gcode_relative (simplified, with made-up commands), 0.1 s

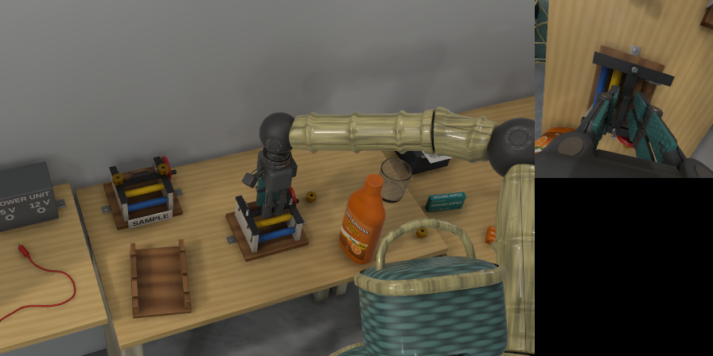R 705 176 101, 0 1 -100, 92 39 0, 26. Camera -385 256 1356, 68 -4 -73, 3 -100 8

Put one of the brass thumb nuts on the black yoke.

G91 G1 X-0.8 Y0.3 Z2.7 A0.0 B0.0 C0.0 S26.0
